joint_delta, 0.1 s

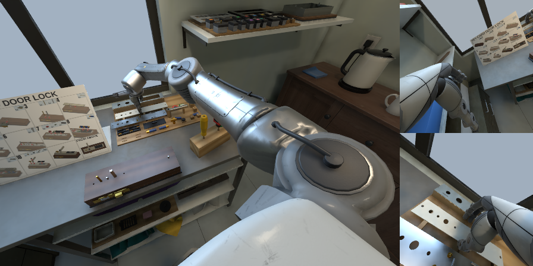R joints 83 30 -104 27 -85 39 -143, 892 -231 48, 3 -1 -100, 97 -25 3, 53, tips 13 16 134, 26 85 136, 7 86 136, -11 43 71. L joints -16 86 59 129 95 -95 32, 405 514 386, 0 0 -100, -100 0 0, 104, tips 9 10 133, 25 -112 135, 7 -113 135, -11 -113 131. Torso joints 642. Base. Head -39 46. Camera 118 -49 582, 54 -44 -72, -63 -78 0

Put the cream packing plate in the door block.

R501502499504499500503501t500501500i500500500m500501499r500500500 B500500500
